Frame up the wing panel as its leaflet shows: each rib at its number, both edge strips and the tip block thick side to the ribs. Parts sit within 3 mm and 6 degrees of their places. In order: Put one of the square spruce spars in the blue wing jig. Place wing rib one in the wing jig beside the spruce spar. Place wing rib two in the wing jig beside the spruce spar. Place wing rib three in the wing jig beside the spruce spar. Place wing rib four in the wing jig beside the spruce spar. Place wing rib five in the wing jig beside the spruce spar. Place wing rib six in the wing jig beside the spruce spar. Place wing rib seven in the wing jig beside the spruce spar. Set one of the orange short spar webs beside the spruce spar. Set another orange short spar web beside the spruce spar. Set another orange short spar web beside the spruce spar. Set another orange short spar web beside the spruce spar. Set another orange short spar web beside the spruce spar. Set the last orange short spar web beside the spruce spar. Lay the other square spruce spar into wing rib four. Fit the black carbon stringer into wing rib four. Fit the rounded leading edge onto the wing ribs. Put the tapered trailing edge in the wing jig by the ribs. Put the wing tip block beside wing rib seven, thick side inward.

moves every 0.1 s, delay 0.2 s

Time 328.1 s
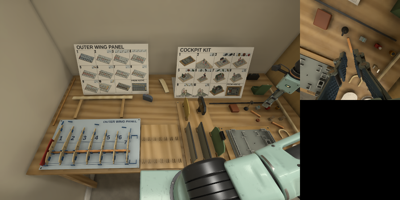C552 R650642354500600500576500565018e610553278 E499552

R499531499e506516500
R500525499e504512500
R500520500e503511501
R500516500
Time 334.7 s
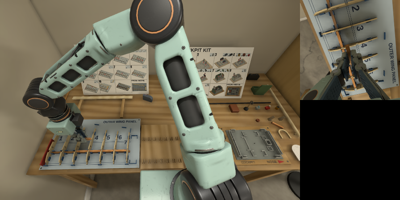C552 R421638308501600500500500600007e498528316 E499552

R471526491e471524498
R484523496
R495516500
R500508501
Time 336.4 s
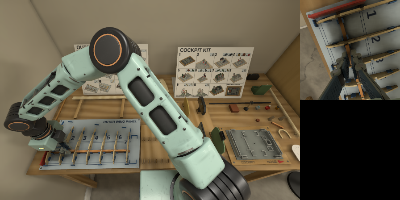C552 R402655302500600500500500600007e478544316 E499552

R500506500
R500504500
R500502500
hold
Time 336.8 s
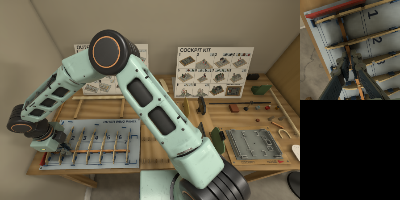C552 R402658302500600501500499600007e477545316 E499552

hold
R500500500
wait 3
R500500500500500500514
R500500500500500500508
hold
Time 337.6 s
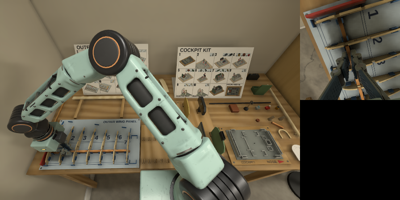C552 R402658302500600500500500600007e477545316 E499552

hold
R500499500
R500494500
R501487500500500500503
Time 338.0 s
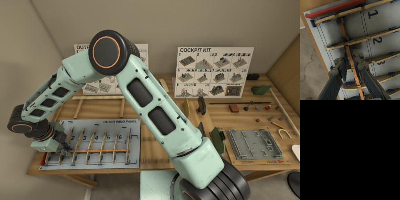C552 R402658302500600500500500600015e477545316 E499552

R505479501
R513474503
R527472506
R539475507e538472504
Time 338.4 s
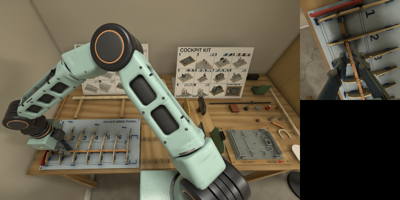C552 R403651302499600501500499600018e479542315 E499552

R548482509e543473504
R552489510e543475501
R553493510e544477498
R553494509e544479496
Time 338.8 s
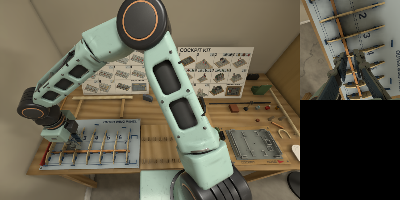C552 R421642305499600501500499600018e494530316 E499552

R553494509e543480493
R553494510e544481490
R553494510
R554494510
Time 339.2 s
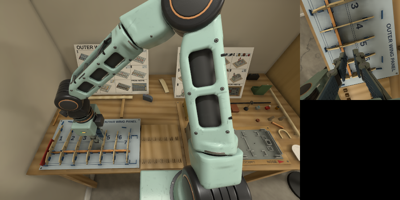C552 R444639309499600501500499600018e514520313 E499552

R553494510
R552494510e542488479
R552494509500501499500e542491478
R554494509499502499500
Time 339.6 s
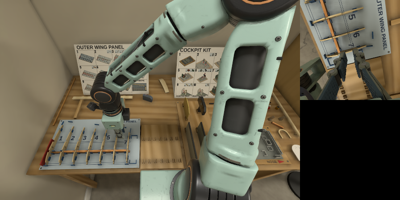C552 R468637314499600501500499600018e533512305 E499552

R553495510499502499500
R553495511500503499500
R552495510500504499500
R553495509500504499500e540505472
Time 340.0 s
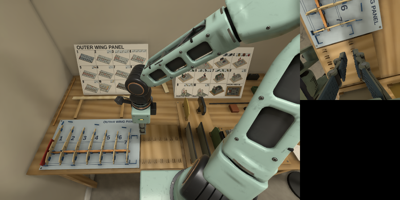C552 R491634318499600501502499600018e552508293 E499552

R554495509500504499500
R554495510500505499500
R553495510500505499500
R553495510500506499500
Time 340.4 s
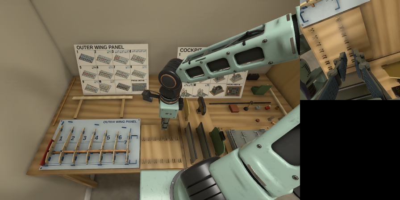C552 R515632321499600500508500600018e570510280 E499552

R553495509500507498500
R553496510500507498500
R552496510500507499500
R553496510500507499500
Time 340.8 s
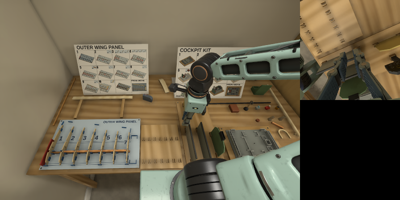C552 R538630325500600500517500599018e583515265 E499552

R555497509500507499500e513511481
R554499509500507499500e513512486
R554500509500507499500e511511489
R553501508500507498500e510510492
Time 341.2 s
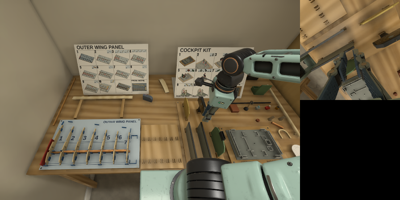C552 R562628328499600500527500596018e590520255 E499552

R554502507500507498500
R555503507500506499500
R554504506500506499500
R554506506500507499500e512515500
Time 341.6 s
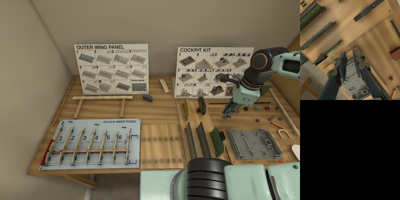C552 R585628331500600500537500593018e595525251 E499552

R554507505500506499500e514517501
R553508505500506499500e513517503
R553509504500506498500e512517505
R552510504500506498500e512518506
